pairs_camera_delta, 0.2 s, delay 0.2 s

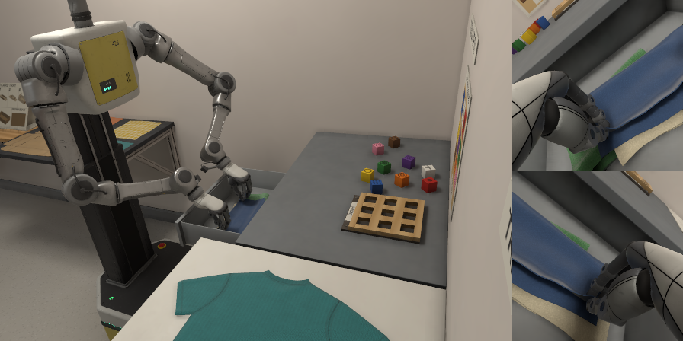R -131 209 1431, 16 88 45, 91 4 -40, 0, tips 18 46 133, 24 60 135, 7 59 135, -11 55 131. L -59 111 1583, 16 88 44, -88 -7 46, 0, tips 18 -48 133, 25 -59 136, 7 -58 135, -11 -52 132. Base. Camera 1528, -11 -88 -47

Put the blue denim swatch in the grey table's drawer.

R: position x=-5 y=-1 z=+2 grip=+26 thumb thumb_x=-3 thumb_y=-18 thumb_z=+1 index index_x=+0 index_y=+14 index_z=+0 middle middle_x=+0 middle_y=+16 middle_z=+0 ring ring_x=+0 ring_y=+21 ring_z=+1 | L: position x=-4 y=-1 z=+2 grip=+33 thumb thumb_x=-5 thumb_y=+25 thumb_z=+1 index index_x=+0 index_y=-21 index_z=+0 middle middle_x=+0 middle_y=-19 middle_z=+0 ring ring_x=+0 ring_y=-26 ring_z=+1 | base forward=+0 left=+0 turn_left=+0.0
